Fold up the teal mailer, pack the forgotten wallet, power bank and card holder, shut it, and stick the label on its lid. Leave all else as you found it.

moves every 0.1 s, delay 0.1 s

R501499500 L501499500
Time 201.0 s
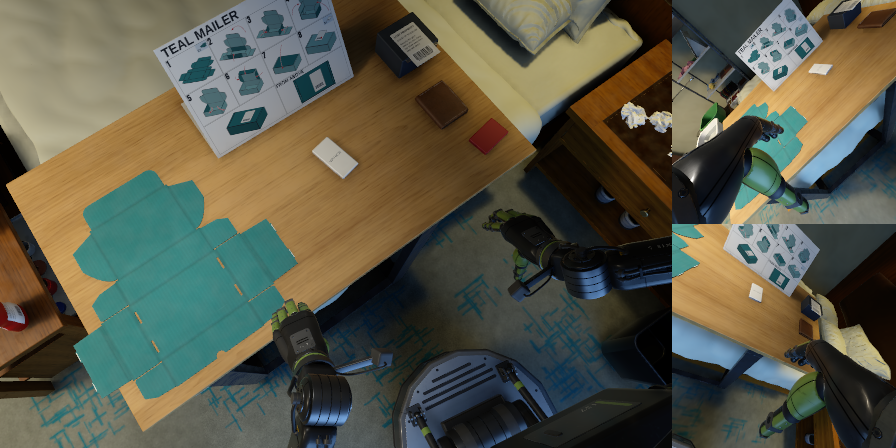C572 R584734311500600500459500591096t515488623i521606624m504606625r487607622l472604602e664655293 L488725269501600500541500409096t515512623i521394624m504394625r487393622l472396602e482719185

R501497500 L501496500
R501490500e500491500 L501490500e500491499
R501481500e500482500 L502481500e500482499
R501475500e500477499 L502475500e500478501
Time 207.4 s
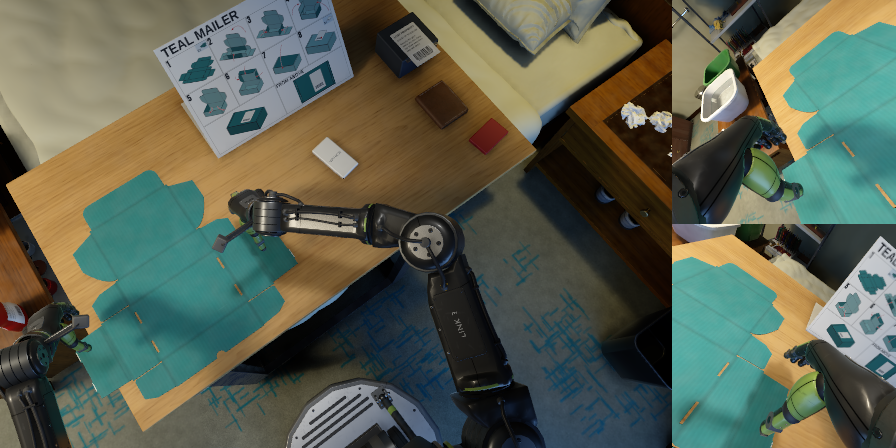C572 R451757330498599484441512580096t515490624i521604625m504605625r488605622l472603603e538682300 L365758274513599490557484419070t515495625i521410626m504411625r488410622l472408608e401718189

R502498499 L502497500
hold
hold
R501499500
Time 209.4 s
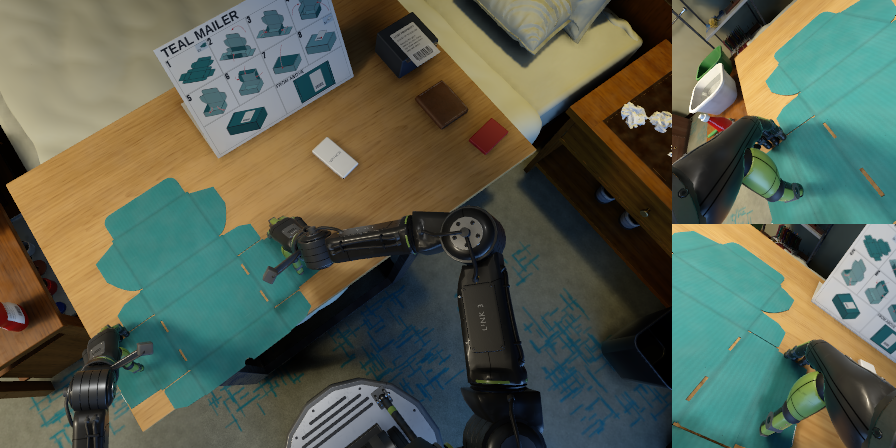C572 R472774320496599486440508580096t515489623i521604625m505609625r487605622l472603603e555688305 L389775264512599492557487419070t515495625i521410625m503410625r488410622l472408608e402730172

R529506491m498487502e524508501 L526503491e500503493
R528506490 L525502491i500501501
R528506490m498489502 L525502491
R528507491m498491502 L525503492
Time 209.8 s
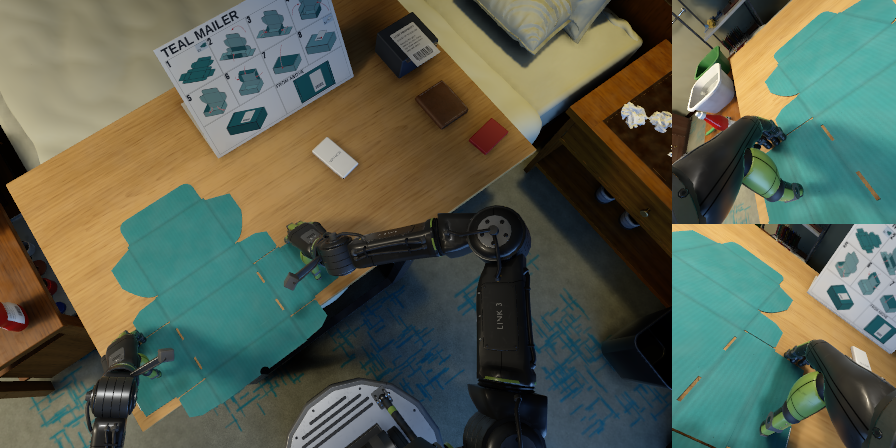C572 R482774317495599486440508580096t515489623i521604625m504603625r487605622l472603603e566690305 L398775261512599491557486419070t515495625i521411625m504411625r488410622l472408608e402731169

R529507491 L526503491
R528507491m498492502 L526503491
R523507492m498493502 L521503493i501501500
R514507495 L511503496m500500501
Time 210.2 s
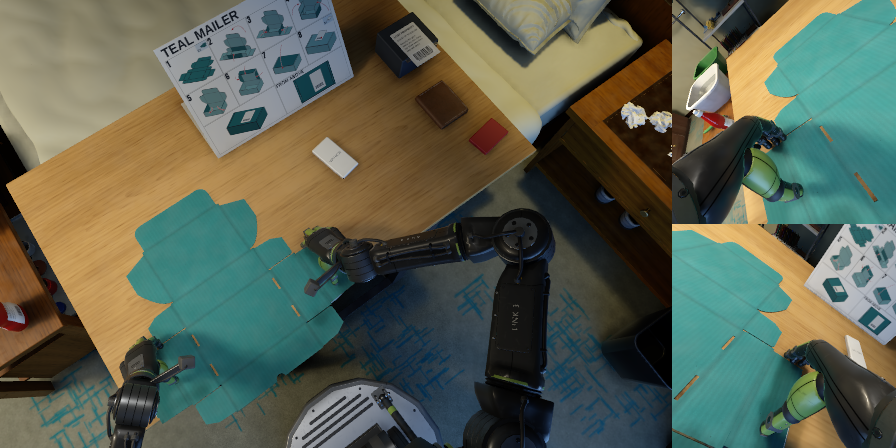C572 R491774314495599486440508580096t515489623i521604625m504603625r487605622l472603603e576690304 L408775257512599491557486419069t515495625i521411626m504411625r488410622l472408608e403733167

Rm497493502
hold
Rm497493501
R506507497 L503503498
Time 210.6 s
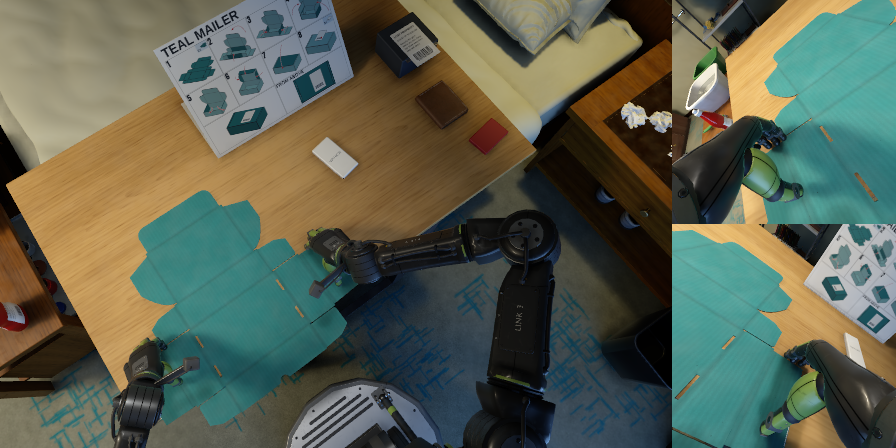C572 R493774314495599486440508580096t515489623i521604625m504603626r487605622l472603603e579690303 L409775257512599491557486419069t515495625i521411625m504411625r488410622l472408608e403733167

R508507495 L504503497
R509506493 L505503496
R509505492 L505503496m499499501
R508505493 L504503496
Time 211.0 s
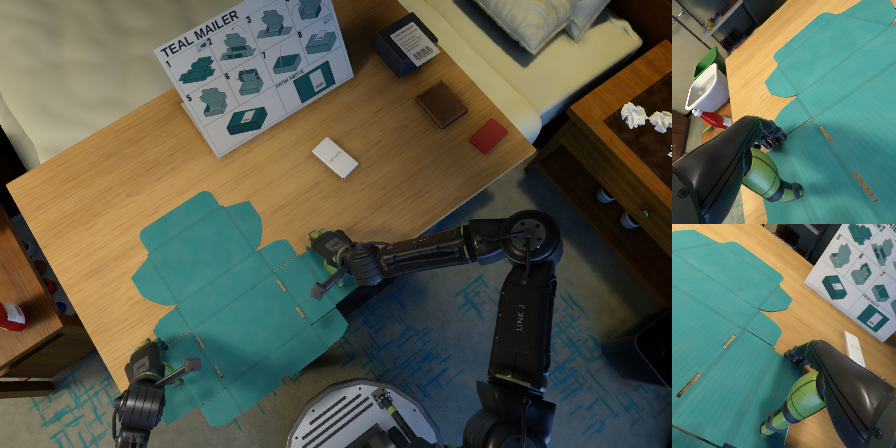C572 R494774312496599486440509580096t515489623i521604625m503605625r487605622l472603603e580690303 L410774257512599491557486419070t515495625i521411625m504411625r488410622l472408608e403733167

Rm499492502
hold
Rm500492502
hold
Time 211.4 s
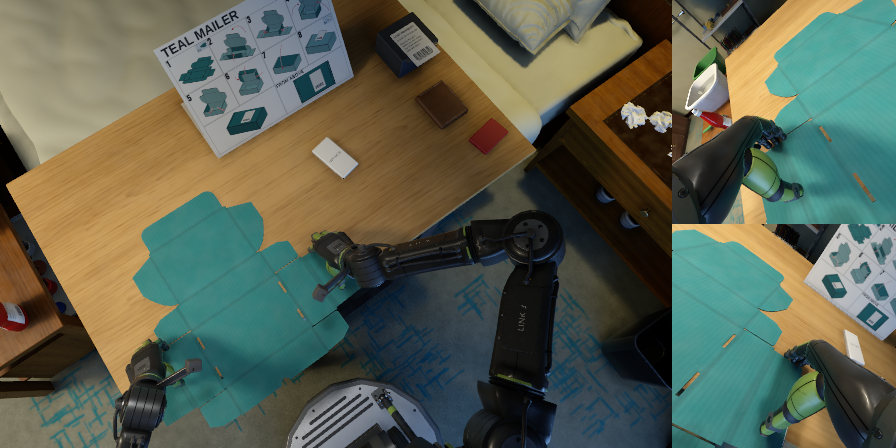C572 R495774312496599486440509580096t515489623i521604625m503605625r487605622l472603603e581690303 L410774256512599491557486419070t515495625i521410625m504410625r488410622l472408608e403733166

R503496499497501499500e500492500 L501498498499501500500i500502500m500501500r500506500l500505501
R502478502495501501500 L501490498500503501500t501494500i500504500m500502500
R500466506494500505500m500495501 L502481497503506503500t501485499i499508500m500505499r500502500l500503501
R500469508492500510500m501504499 L506478493506509506500t502474497i499513499m500508499l500498500
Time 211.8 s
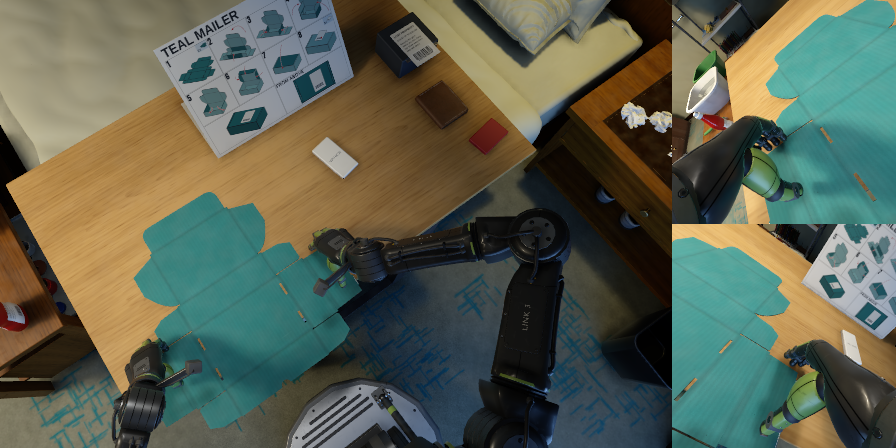C572 R495768312494598482441511580096t515489623i521604625m503597627r487605622l472603603e582687302 L411772256510599491554487417065t515492625i521413625m504411625r488415622l472413609e403731166

R500475510490501514500m501507498 L512478491508512508500t500502500i500501500m500503500r500499500l500499500
R499479512490501516500 L519483493509513508500t499510500r500501500
R498480513490501516500 L523487495509514508500t499513501i500496501m500500501r500503500l500503500
R498482514490501516500 L525491497508513508500
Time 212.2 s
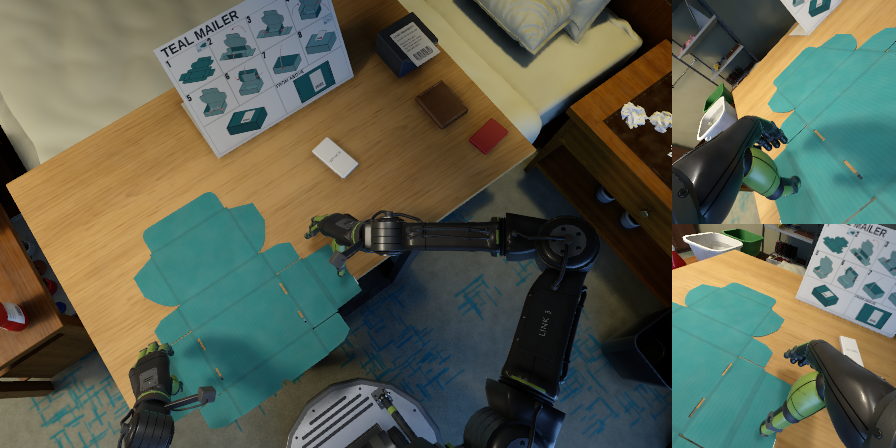C572 R494758316474591469439510579096t515489623i521604625m504604625r487605622l472603603e591686299 L416764254498600503539503408057t515488625i521416625m504416625r488414622l472412609e401729159

R498483515490501516500 L525493497508513508500t500497500i500502500m500501500r500504500l500504500
R498483516490501515500 L525495497509513508500t501490499i500504499m500502499
R497483515491502516500 L525496497509513508500t500498500i500500499m500501500r500503500l500503500
R497484514491502516500 L525497498509513508500t500491499i500504500m500505500
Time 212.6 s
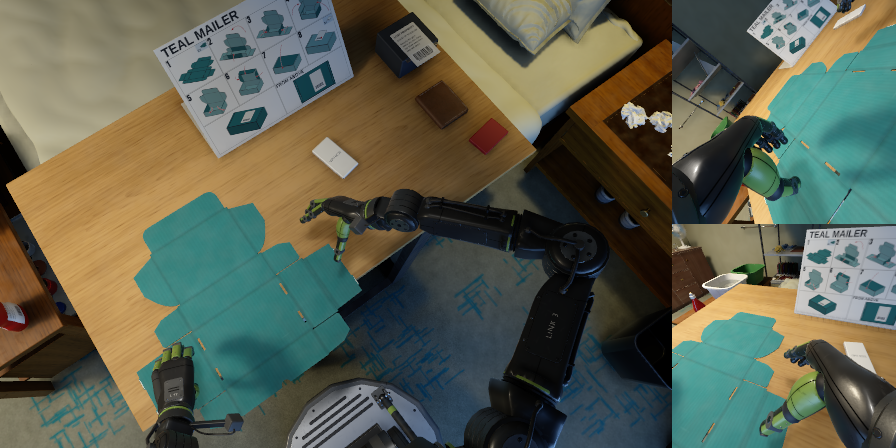C572 R492750323454578457438507578096t515489623i521604625m504604625r487605622l472603603e596690297 L427761253488598517519519404051t515484624i521419625m504418625r488418622l472416610e402730154

R498484515490501516500 L526498498509514509500t499501500r500503500l500502500
R497483515490501516500 L525499497509513509500t500495500m500501500l500502500
R497483515490501516500 L524499497509513508500t500501500i500503500m500503500r500504500l500503500
R496484514490501516500 L523499497508513508500t500495500i500503500m500502500
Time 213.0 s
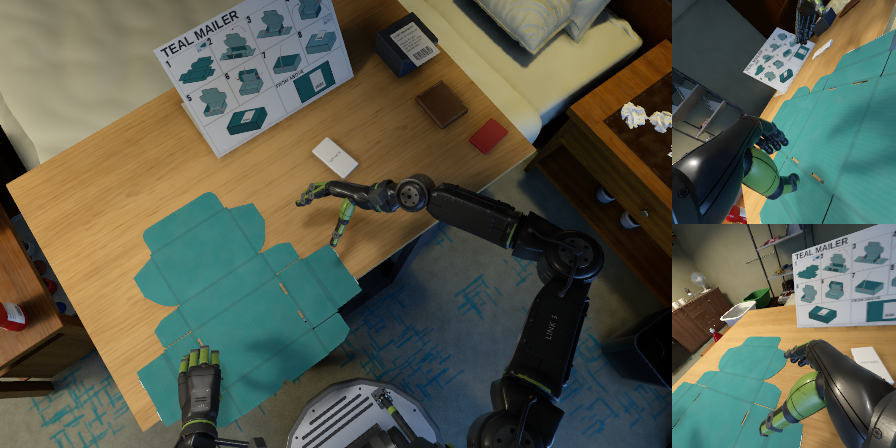C572 R490742330437558448438504579096t515489623i521604625m504604625r487605622l472603603e598699296 L437760253480592533497533406045t515481624i521422625m504421625r488421622l472419609e404732151

R496484514490501516500 L524500496508513508500t500500501i500503500m500505500r500503500l500503500
R496484514490501516500e492525500 L524500496509513508500t500494500i500504500m500501500r500502500
R496485513490502515500e491526500 L523500495509514508500t500499500m500504500r500503500l500503500
R496488512490503512500e491522500 L522500496509514508500t500493499i500504500m500502500l500503500
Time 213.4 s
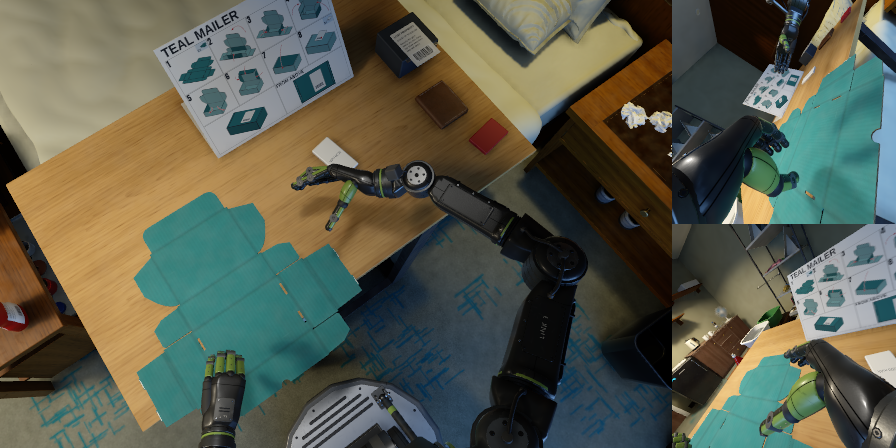C572 R488735336426533442439502579096t515489623i521604625m504604625r487605622l472603603e595708296 L448760253478584549474543414037t515478625i521426625m504425625r488425622l472422609e406735147

R496492509489504507500e493513500 L522500497509513508500t500501500i500502500m500504500r500503500l500503500
R495500505486506500500e497505500 L522502497509513509500t500496500i500502500m500501500
R494504502485508494500e500499500 L521504497509513509500t500501500i500502500m500503500r500504500l500503500
R494505500485508492500e500496501 L520505498509513508500t500495499i500503499m500501499
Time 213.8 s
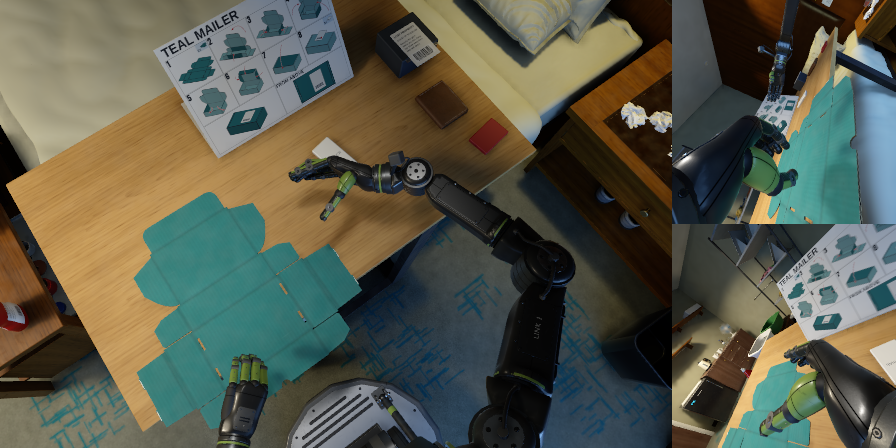C572 R485733340420518443445513582096t515489623i521604625m504604625r487605622l472603603e593714296 L457760252478574564452549427031t515475624i521429625m504428625r488428622l472426609e408737144

R494504501485507493500e499496501 L519505499508513508500t500499500i500503500m500504500r500504500l500504500
R494505502485507493500e497494503 L518507500508514508500t500494499i500503500m500501500r500502500
R494506501485507494500e497493503 L516509501509514508500t500499501i500503501m500503501r500503500l500504500
R494505501484507494500 L515511501509513509500t500495499i500503499m500501500
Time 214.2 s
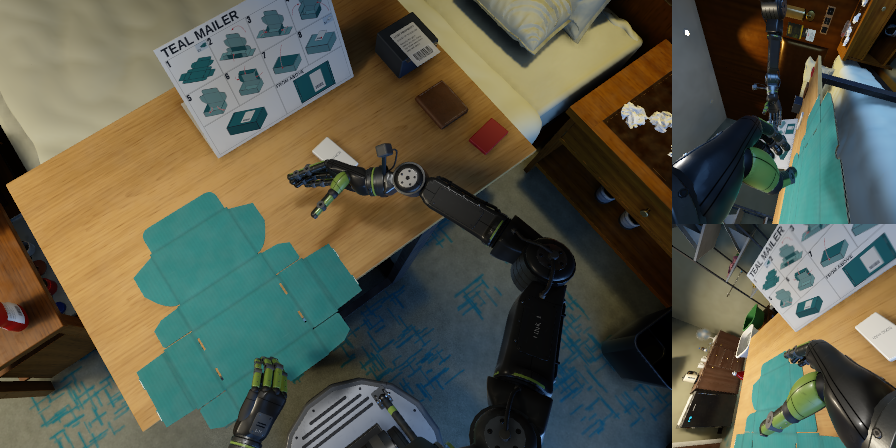C572 R483735341416515448456537582096t515489623i521604625m504604625r487605622l472603603e592712297 L465763252484562576433550445024t515471624i521433625m504431625r488432622l472430609e410740143

R494505501484507494500 L514512502509513509500t501488497i500507498m500505499r500503500l500503500
R494505501484507494500 L512514504509513508500t500498500i500502500m500501500
R494505501484506494500 L508511504506510506500t500493498i500505499m500503499
R494505501484506495500 L503505501503505503500t499504501i500498501m500500501
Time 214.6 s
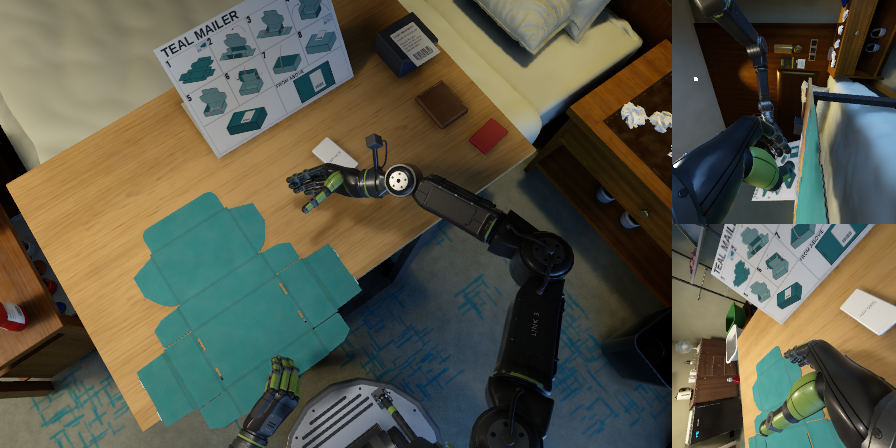C572 R480738342412510454469560574096t515489623i521604625m504604625r487605622l472603603e590708299 L471768254493550586418546466014t516465623i521438625m504434625r488435622l472433609e413744142

R494505501484506495500 Lt499506502m500502501
R494505501484506495500
R493505501484506495500 Lt500504501m500501500
R493506501484506494500
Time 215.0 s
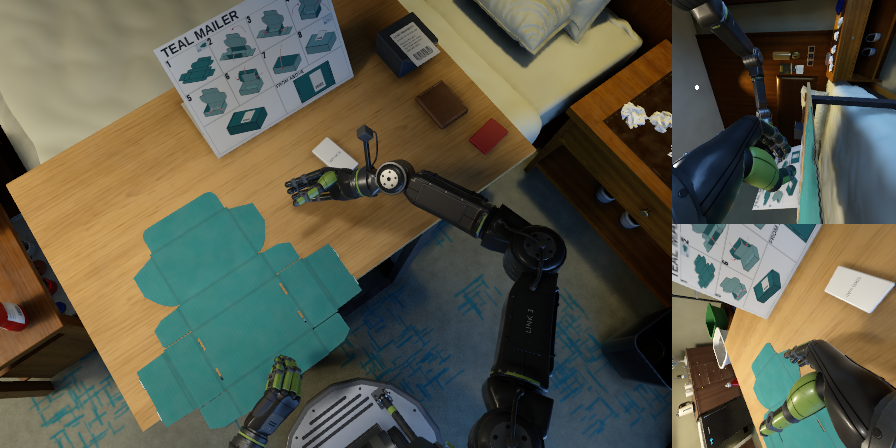C572 R477741343408506460480578559096t515489623i521604625m504604625r487605622l472603603e586705301 L472769254494549587417546469019t515470625i521436625m504436626r488435622l472433609e414745143

R493505501484506492500
R493505502485505492500
R492505502485505492500
R492506502485506492500
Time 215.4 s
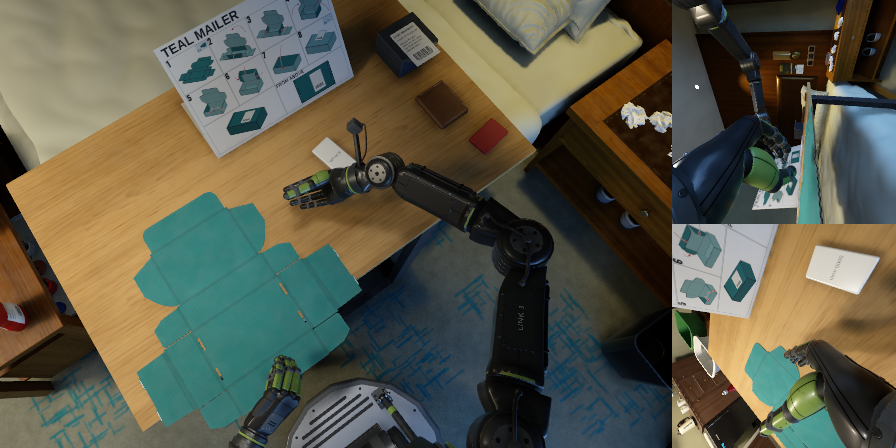C572 R474744345406508467493591540096t515489623i521604625m504604625r487605622l472603603e580702303 L472769254494549587417546469019t515470624i521436625m504436626r488435622l472433609e414745143

R492505502485506492500e480491504
R492506501484506493500
R492505502485506493500
R493506502485506493500
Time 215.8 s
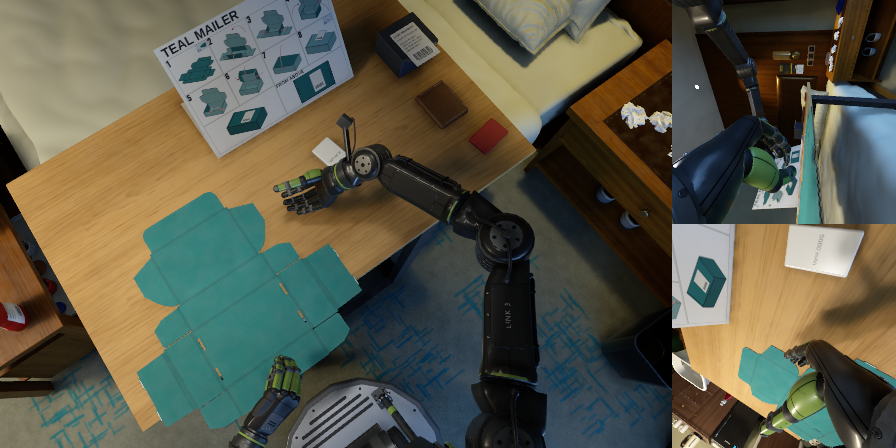C572 R470747346404511473507598517096t515489623i521604625m504604625r487605622l472603603e571700304 L472769254494549587417546469019t515470624i521436625m504436626r488435622l472433609e414745143

R495504501488505495500
R497501499494503498500
L501499499
hold
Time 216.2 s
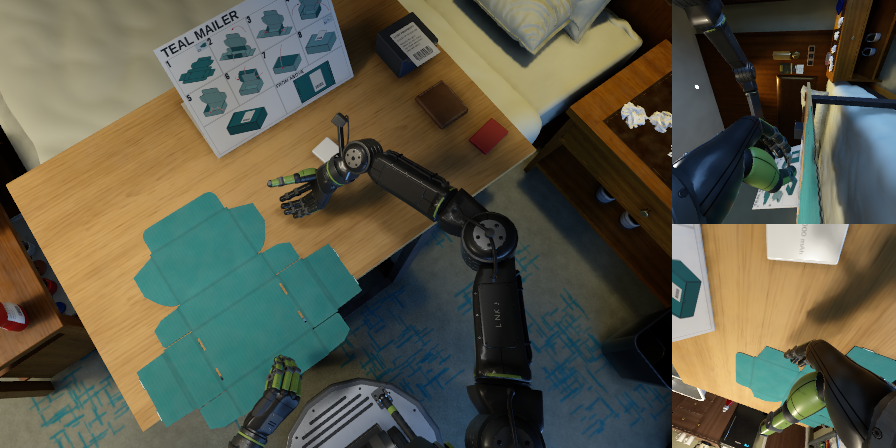C572 R468749347404514477513599503096t515489623i521604625m504604625r487605622l472603603e565700305 L472769254494549587417546469019t515470624i521436625m504436626r488435622l472433609e414745143

hold
hold
hold
R500499499 L500499498
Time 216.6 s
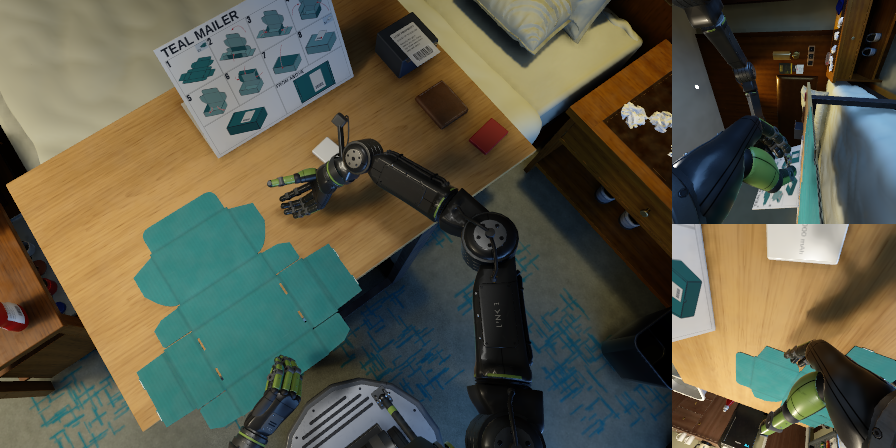C572 R468749347404514477513599503096t515489623i521604625m504604625r487605622l472603603e565700305 L472769254494549587417546469019t515470624i521436625m504436626r488435622l472433609e414745143

hold
hold
hold
R495512499501499503500 L499508499500501500500
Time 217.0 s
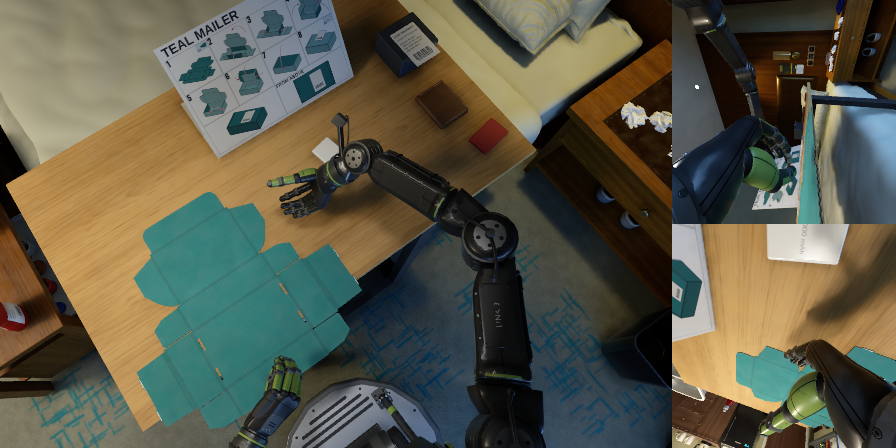C572 R468749347404514477513599503096t515489623i521604625m504604625r487605622l472603603e565700305 L472769254494549587417546469019t515470624i521436625m504436626r488435622l472433609e414745142

R490524498501499506500 L498515499
R485525493501499507500 L499516499
R482518490501499507500 L500512499
R488509492501499504500 L500510499
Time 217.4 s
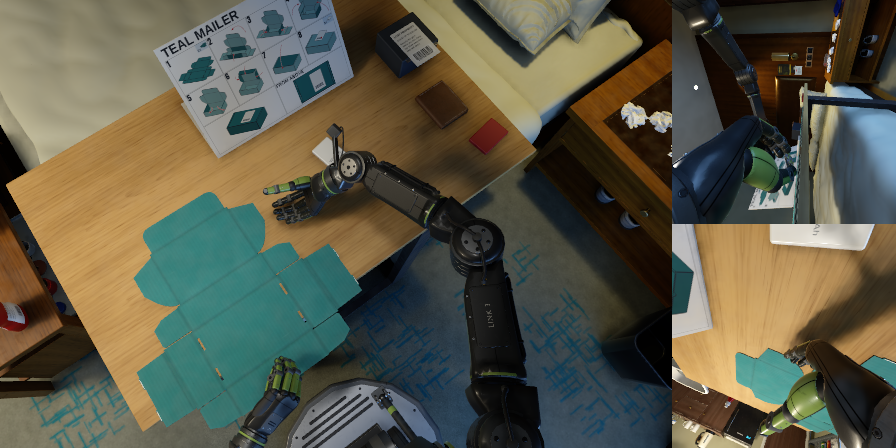C572 R463757346403506475505600505096t515489623i521604625m504604625r487605622l472603603e562707304 L471775254495549587416546470019t514470624i521436625m504436626r488435622l472433609e417747141

L500511499
L500507499t502502501
hold
Lt502503501
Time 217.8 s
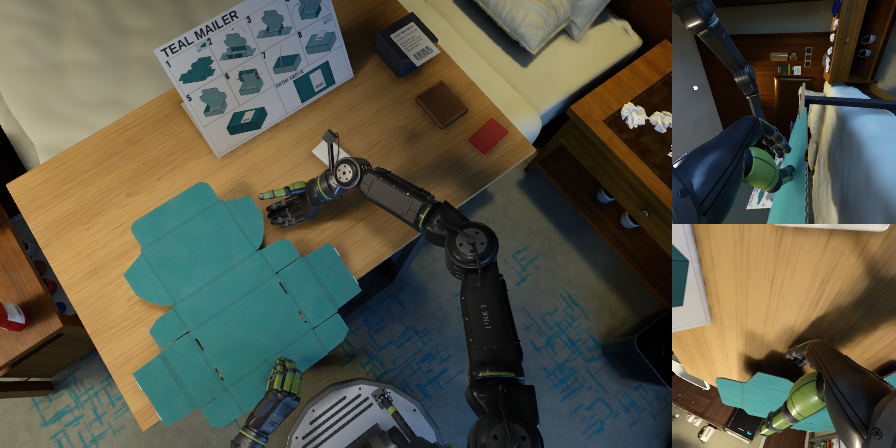C572 R461759344403504475503600505096t515489623i521604625m504604625r487605622l472603603e560710304 L471778254495549587416546470018t514469624i521436625m504436626r488435622l472433609e420750139

Lt503503501
R499499498
R492499494
R485499489 Lt502503500
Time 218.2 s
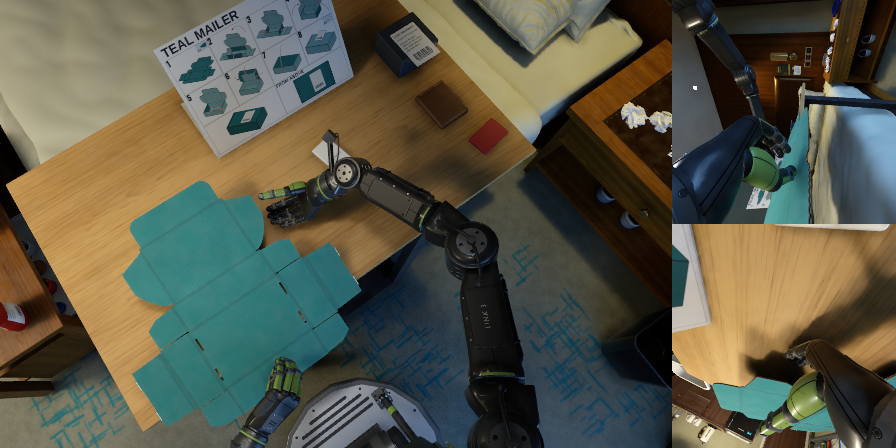C572 R461759344403504475503600505096t515489623i521604625m504604625r487605622l472603603e560710304 L471778254495549587416546470019t515470625i521436625m504436626r488435622l472433609e420750139

R482498486
R482499486
R482499486
R483499487 L500497500
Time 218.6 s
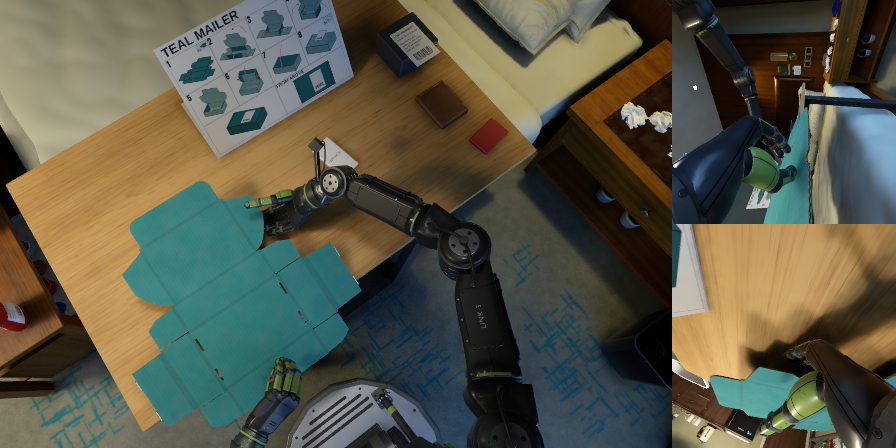C572 R453759339403504475503600505096t515489623i521604625m504604625r487605622l472603603e557710304 L471778254495549587416546470019t515470624i521436625m504436626r488435622l472433609e420750139

R490498492 L499486502
L498476505t501503501
R500499500 L495476513t500501500
L492483521t499499500
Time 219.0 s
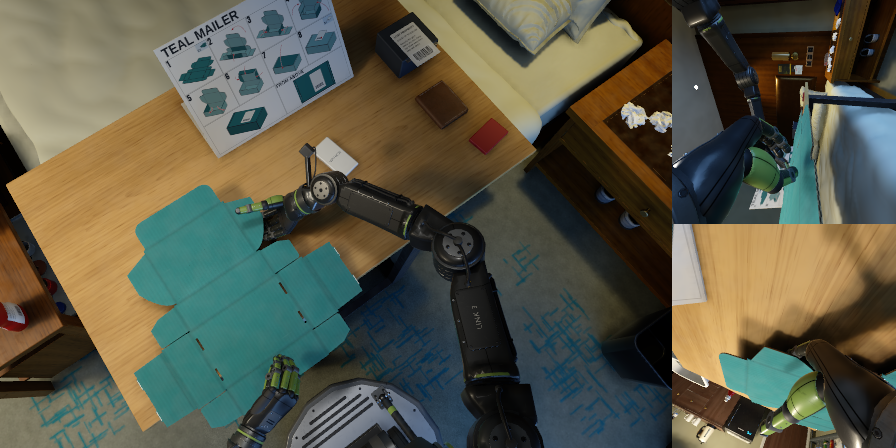C572 R449759336403504475503600505096t515489623i521604625m504604625r487605622l472603603e554710303 L470772256495549587416546469022t517473625i521436625m504436626r488435622l472433609e416747142

L491490527t499498500
R501498499 L491495528
L491501527t499499500
L492507524
